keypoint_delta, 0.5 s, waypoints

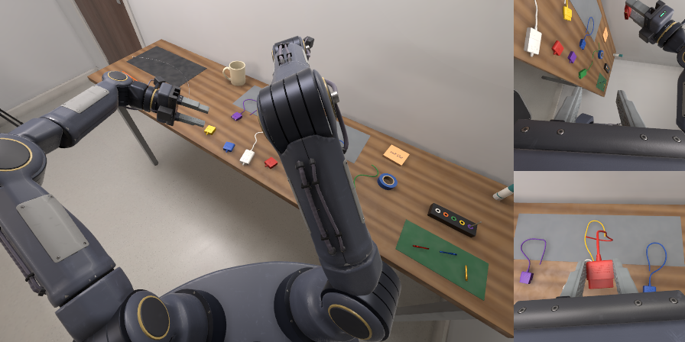R 139 471 654, 27 83 50, 88 0 -48, 38. L -158 447 503, 92 38 -4, 38 -92 -5, 50. Camera 709, 0 82 57, 100 0 0

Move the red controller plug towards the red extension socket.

R576523448529500488502500487 L501500500499500500499500500
